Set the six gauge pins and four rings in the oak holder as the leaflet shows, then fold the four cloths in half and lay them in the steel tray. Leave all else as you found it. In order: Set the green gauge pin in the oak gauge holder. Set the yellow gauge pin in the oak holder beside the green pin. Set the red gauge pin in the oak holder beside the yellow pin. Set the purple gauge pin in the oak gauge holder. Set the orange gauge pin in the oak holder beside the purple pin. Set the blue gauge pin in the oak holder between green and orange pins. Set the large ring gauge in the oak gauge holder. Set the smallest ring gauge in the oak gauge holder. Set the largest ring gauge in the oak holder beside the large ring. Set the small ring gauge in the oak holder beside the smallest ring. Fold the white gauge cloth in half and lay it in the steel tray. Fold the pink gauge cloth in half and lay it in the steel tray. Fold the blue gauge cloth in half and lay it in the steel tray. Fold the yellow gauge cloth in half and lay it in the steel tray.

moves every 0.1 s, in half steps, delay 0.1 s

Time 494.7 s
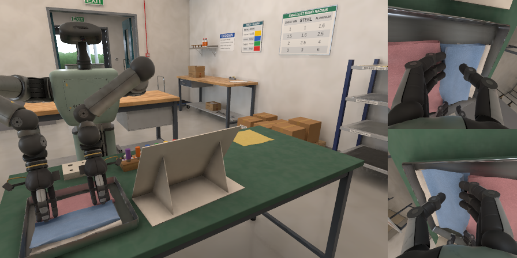C517 R380623411523590463454543578027t500477645i523522647m500521646r477522647e301520447 L417623436523590463546457422026t500523645i523479647m500479647r477479647e447515499

R492492517m500503500e496498501 L492492517t500503500i500498500m500497500r500497500
R491492519t500498500i500502500r500502500 L489492522i500498500
R488490522 L488492524502500499500m500498500r500498500
R486490525502500501500t500498500m500502500 L488490524t500502500i500498500m500498500r500498500
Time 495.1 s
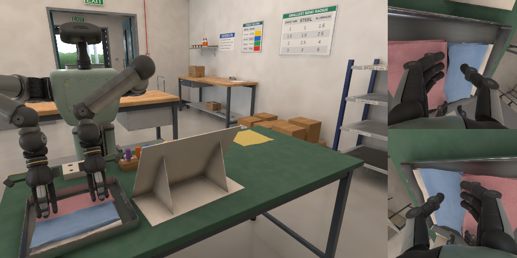C517 R379622414522590464454543578032t500474645i523524647m500524647r477524647e299519448 L414622439522591464546458422032t500526645i523476647m500476647r477476647e447513500

R486490525t500499500m500501500 L488488522501500502500
R489488522t500499500i500501500m500501500r500501500 L489488522501500502500
R489486522t500499500m500501500 L490488524
R490484524502500501500 L490486524502500501500
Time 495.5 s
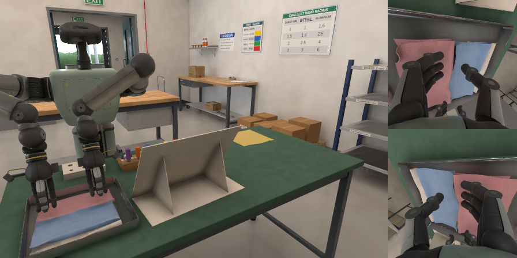C517 R375619420522591465454542578035t500473645i523525647m500525647r477525647e295517449 L411619445521591465547459422035t500527645i523475647m500474647r477474647e447511501

R490482524503500503500 L491482521
R492478525503500503500 L494476522505500503500
R495472528505500503500 L499472525507500504500
R498466532507500504500 L499468527507500504500
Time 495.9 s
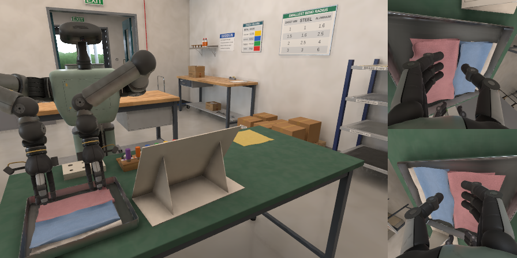C517 R373615424520592467453539579036t500472645i523526647m500526647r477526647e294515450 L410615448520592467547462421035t500527645i523475647m500474647r477474647e448509502

R498462532508500506500 L499464527507500504500
R499460534510500506500 L502460529510500506500e516472520
R501460533510500506500 L504458530510500506500
R503460532510500507500 L504458528510500506500
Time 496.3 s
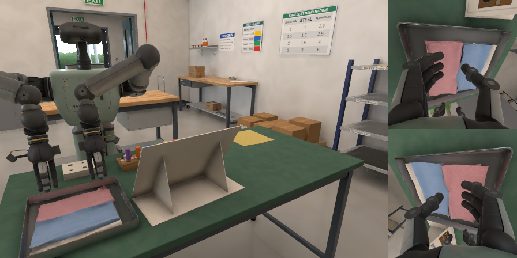C517 R373607431517595473452532582036t500472645i523526647m500526647r477526647e293510451 L410607454516595473548469418035t500527645i523475647m500474647r477474647e452503506

R503458532510500507500e515468510 L504460528510500506500
R502462529510500506500 L505462526510500506500
R503464526508500506500 L505464524508500506500
R503466524507500504500 L504466522507500504500
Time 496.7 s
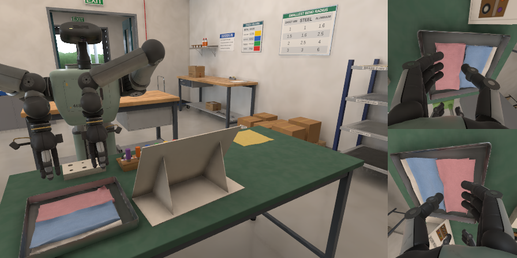C517 R373599437512597480450523584036t500472645i523526647m500526647r477526647e295504454 L410599460512597480549477416035t500527645i523475647m500474647r477474647e456498511

R502472522507500504500 L505472519507500504500
R502478516505500503500 L502478514
R503486510503500503500 L503486510504500501500
R502492508 L502492506
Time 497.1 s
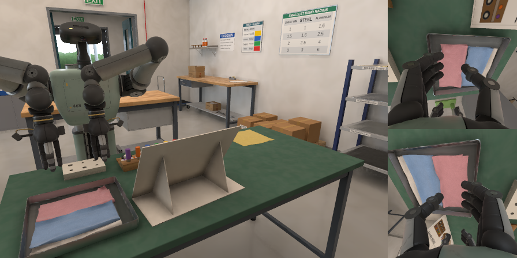C517 R374593441510598484450518585036t500472645i523526647m500526647r477526647e297500455 L411593464509598484550481415035t500527645i523475647m500474647r477474647e459495515

L501496504
R499498502
R499498502
hold
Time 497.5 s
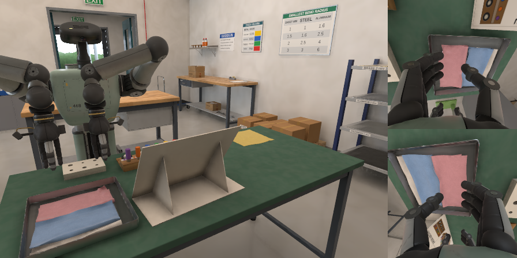C517 R374593442509598485450518585036t500472645i523526647m500526647r477526647e297499455 L411593464509598485550482415035t500527645i523475647m500474647r477474647e460495516

B500502500
B499505501
B498510502
B498516502
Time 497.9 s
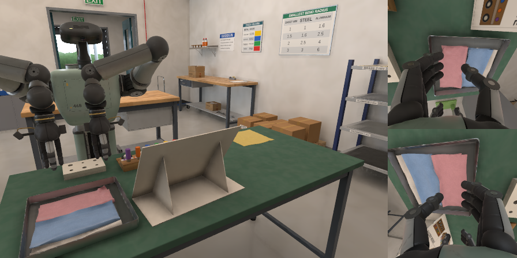C517 R375593442509598485450518585036t500472645i523526647m500526647r477526647e298499456 L412593465510598485550482415035t500527645i523475647m500474647r477474647e460495516

B497522503
B496527504
B494532504
B494536504
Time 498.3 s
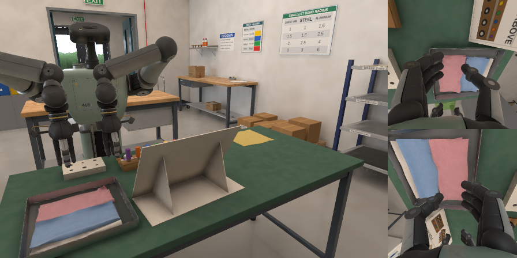C517 R385593448509598485449518584036t500472645i523526647m500526647r477526647e307499460 L423593471510598485551482416035t500527645i523475647m500474647r477474647e469495522

B493541506
B493545507
B492550507
B491553507
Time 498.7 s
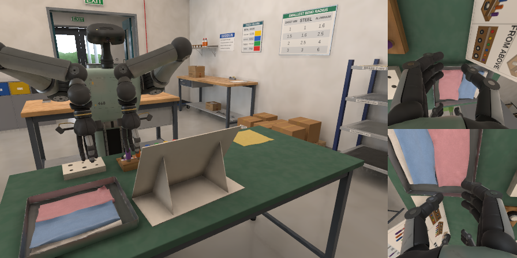C517 R403593459510598485447518583036t500472645i523526647m500526647r477526647e324499469 L440593482510598485552482417035t500527645i523475647m500474647r477474647e485495534

B490557508
B490561509
B490564509
B490565509
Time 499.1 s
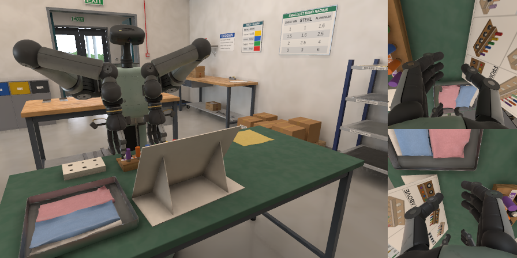C517 R432593477510598485445518582036t500472645i523526647m500526647r477526647e355499486 L468593501510598486555482418035t500527645i523475647m500474647r477474647e513495555

B489567509
B488568509
B488570510
B488571510
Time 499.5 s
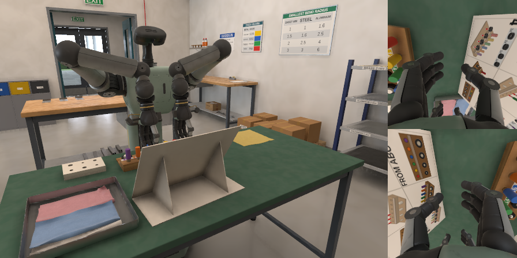C517 R460593495510598486443518580036t500472645i523526647m500526647r477526647e383499502 L496593521511598486557482420035t500527645i523475647m500474647r477474647e539495576

B488573510
B488572510
B488571510
B488571510
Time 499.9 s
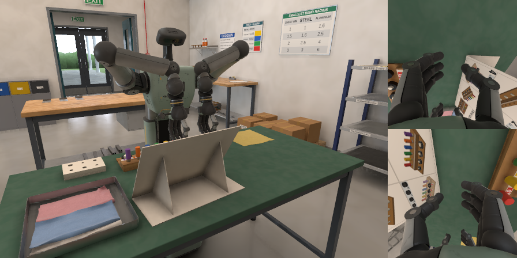C517 R487593514511598486440518578036t500472645i523526647m500526647r477526647e405499516 L522593540511598486559482421035t500527645i523475647m500474647r477474647e560495594

B489569510
B489567510
B489565509
B489564508
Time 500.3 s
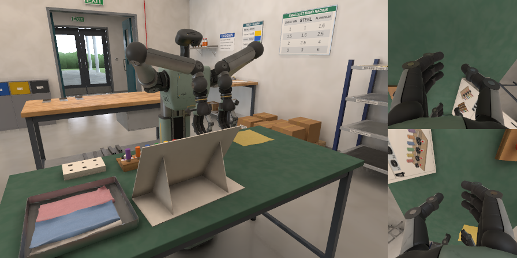C517 R514593534511598486438518577036t500472645i523526647m500526647r477526647e434499534 L548593562511598487562482423035t500527645i523475647m500474647r477474647e586495617

B490562508
B491559508
B491555508
B492550507
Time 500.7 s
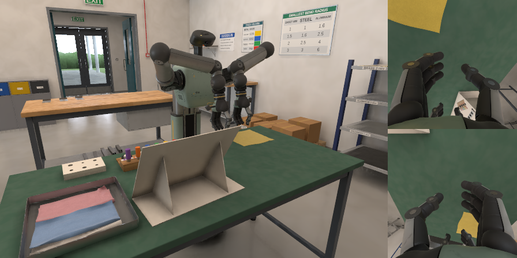C517 R538593553511598487436518575036t500472645i523526647m500526647r477526647e458499552 L571593581512598487564482425035t500527645i523475647m500474647r477474647e608495638

B492547507
B493541506
B494538505
B495533504
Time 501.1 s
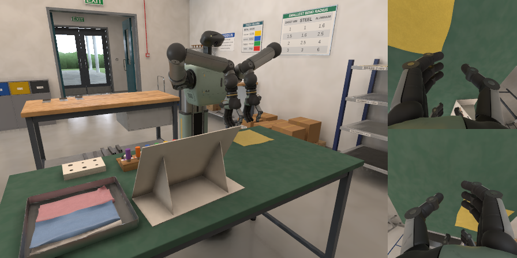C517 R555593567512598487435518574036t500472645i523526647m500526647r477526647e476499565 L588593596512598487565482426035t500527645i523475647m500474647r477474647e624495654

B495527504
B496522504
B497518503
B498512501
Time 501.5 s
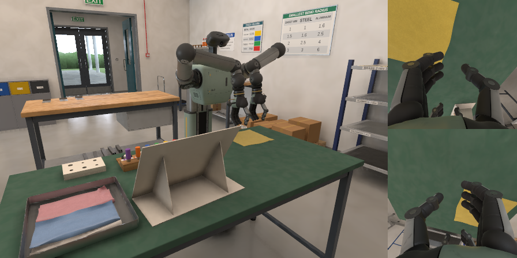C517 R566593576512598487434518573036t500472645i523526647m500526647r477526647e487499573 L598593605512598487566482427035t500527645i523475647m500474647r477474647e634495665

B499507500
hold
hold
hold
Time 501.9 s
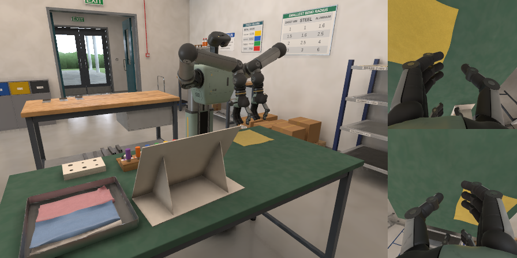C517 R568593578512598487434518573036t500472645i523526647m500526647r477526647e490499576 L600593607512598487566482427035t500527645i523475647m500474647r477474647e637495667

hold
hold
hold
R502502508 L504502505
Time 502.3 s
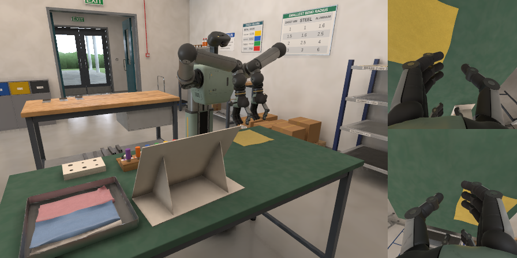C517 R567593578512598487434518573036t500472645i523526647m500526647r477526647e490499576 L600593607512598487566482427035t500527645i523475647m500474647r477474647e636495667

R505508511502502501500 L508508508502502501500
R511514518503504503500 L516514512503504503500
R517520524503506503500 L521520517503506503500
R521524531505508503500 L527526522505506503500
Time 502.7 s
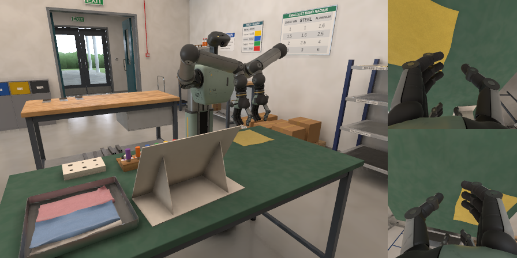C517 R569596580510599488435515574036t500472645i523526647m500526647r477526647e493500575 L602595608511599489565484425035t500527645i523475647m500474647r477474647e638496668

R522528535507508502500 L529530523505508505500
R522532535505508505500 L531534522505508505500
R523536537505508505500 L532536524505508505500
R522536535507508504500 L529536523505508505500
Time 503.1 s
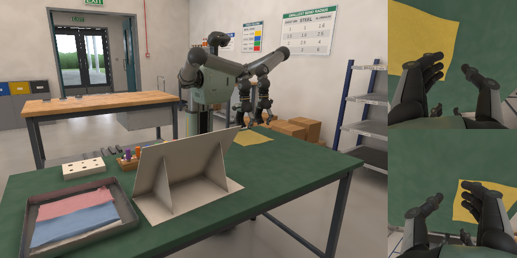C517 R574603587506599492440510579036t500472645i523526647m500526647r477526647e502504575 L609603613507599493561490421035t500527645i523475647m500474647r477474647e645501671

R518536534507508504500 L527536522505508505500
R514534529505506505500 L522534519505506505500
R511532524505506503500 L517530516505506503500
R507530517505506503500 L512530513505506503500e505514496
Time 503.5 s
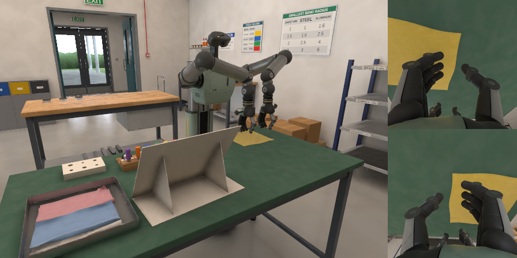C517 R578611594503600497444504582036t500472645i523526647m500526647r477526647e511509575 L614611617503600496556495418035t500527645i523475647m500474647r477474647e650506674

R502532516505504503500 L509532510505504503500
R502532514503502503500 L507532509505502503500
R501534512503504503500e519520501 L505534509503504503500
R503534512504504501500e517520501 L507532509503504503500
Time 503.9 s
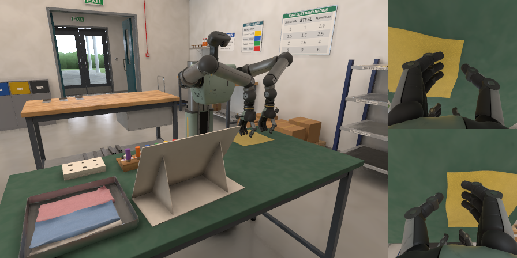C517 R579618597500600500446500584036t500472645i523526647m500526647r477526647e516514575 L616618619500600500554500416035t500527645i523475647m500474647r477474647e651510674

R501534512504504501500 L505534509503502503500
R501528510502502501500 L504530507502502501500
R500524508503502503500 L502524506502502501500
R498518507 L500516506502502501500
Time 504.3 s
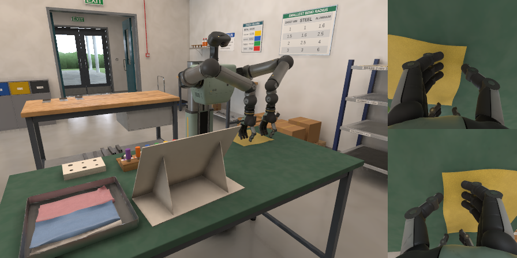C517 R580626600498600503449496586036t500472645i523526647m500526647r477526647e520519575 L618626621498600503552503414035t500527645i523475647m500474647r477474647e653516673

R497510505 L501510504
hold
R499500502
hold
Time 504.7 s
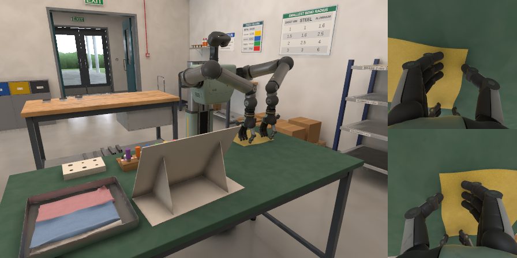C517 R580628600498600503449496586036t500472645i523526647m500526647r477526647e521520575 L618628621498600503551504414035t500527645i523475647m500474647r477474647e653517672

hold
hold
hold
R498498499 L496498501
R496498499 L496498499
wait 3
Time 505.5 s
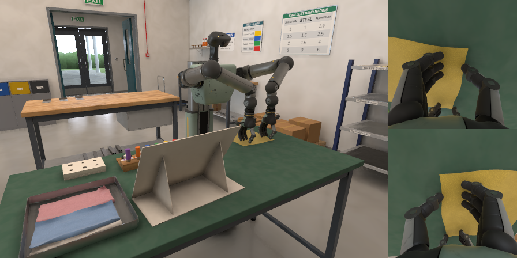C517 R579628600498600503449496586036t500472645i523526647m500526647r477526647e520520575 L618628621498600503551504414035t500527645i523475647m500474647r477474647e653516672

R496500499 L498502499
R493504498 L497504497
R494508500 L496506495
R496510499 L499508496
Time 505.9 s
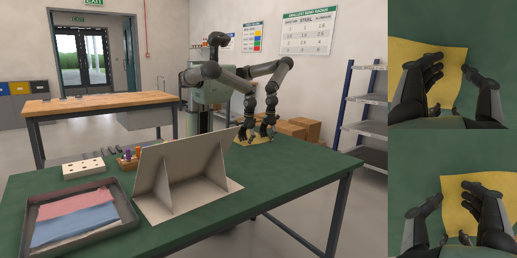C517 R579628599498600503449496586036t500472645i523526647m500526647r477526647e520520575 L618628620498600503551504414035t500527645i523475647m500474647r477474647e652517672

R496510499 L499508498
R496510501 L498508499
R498508501 L498506501
R498504501 L498506501t500501500
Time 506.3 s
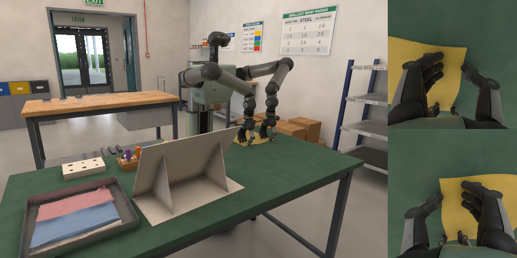C517 R578631599498600503449496586036t500472645i523526647m500526647r477526647e520522574 L618630620498600503552504414035t500527645i523474647m500474647r477474647e652518670

R498502501
hold
Lt500502501
Lt500503501
Rt500501500i500499500m500499500r500499500 Lt500502501m500501500r500501500
R498504501 L497506503t500501501i500502500
R499504502502500501500i500498500m500498500r500498500 Lt500500501i500503500m500502500r500502500
R497504503t500501500m500499500 L497506503502502501500t500497499i500503499r500502499
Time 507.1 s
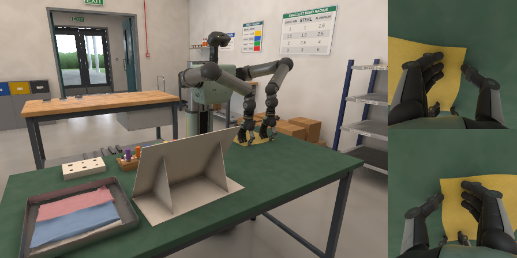C517 R578631599498600503449496586034t500473645i523525647m500525647r477525647e520522574 L618630619498600503552503414034t500526645i523474647m500475647r477475647e652518670

R497506503502500501500t500507499i500495499m500497499r500496499 Lt500490497i500507498m500506498r500506498
R495506505t500515496i500492498m500493498r500492498 L495508505505500503500t500482494i500511497m500510497r500510497
R493506506505500503500t500517495i500491497m500492498r500491497 Lt500477492i500512497m500512497r500512497
R494506508t500521492i500489497m500489497r500489497 L494506508505500503500t500479492i500510497m500510497r500510497
